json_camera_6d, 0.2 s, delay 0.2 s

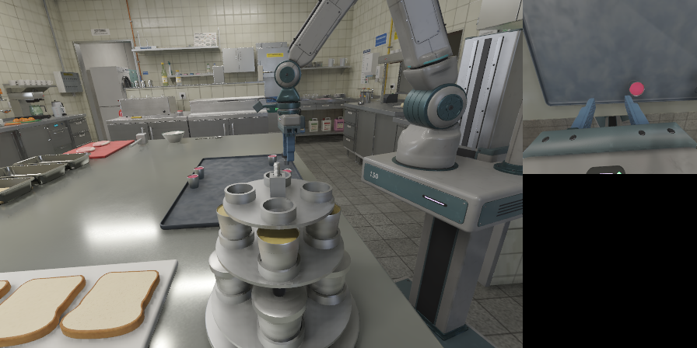R 82 -60 762, 4 94 33, -8 -33 94, 53. Camera 1170, -5 -94 -33
{"arm": {"position": [0.082, -0.060, 0.762], "rotation": [-0.996, 0.066, -0.064, -0.082, -0.326, 0.942], "gripper": 0.053}}

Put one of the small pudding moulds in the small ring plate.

{"arm": {"position": [0.083, -0.044, 0.836], "rotation": [-0.994, 0.071, -0.082, -0.101, -0.332, 0.938], "gripper": 0.053}}
